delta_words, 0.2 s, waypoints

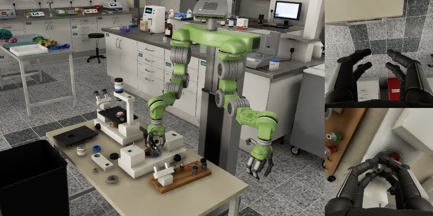R -20 867 1482, 0 100 0, -95 0 32, 0, tips 19 -7 147, 18 7 147, -18 7 147, -18 -7 147. L 437 798 1154, 0 100 0, 85 0 53, 35, tips 18 25 147, 18 -25 147, -18 -25 147, -18 25 147. Base. Camera 976, 1 39 92, 100 -2 0

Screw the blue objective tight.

R left 3 near 1 cw 31 open 1t500505497i500493497m500493497r500506497 L right 0 tipaway 0t500500500i500500500m500500500r500500500 B500500500
